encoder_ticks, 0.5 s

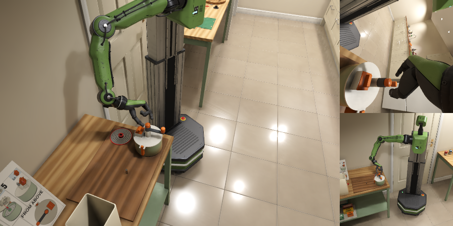R joints -55 82 73 61 -9, 296 -489 204, 65 11 -75, -6 99 10, 26, tips 15 19 124, 15 75 126, 6 43 74, -10 40 66. Torso joints 842. Base. Camera 959 -977 1035, -52 50 -69, 68 73 2
1417,2985,2881,2740,1950,26,15,19,124,15,75,126,6,43,74,-10,40,66,842,0,0,2048

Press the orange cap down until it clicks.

1418,2992,2870,2767,1957,24,24,24,125,16,78,126,6,43,77,-10,40,66,842,0,0,2048
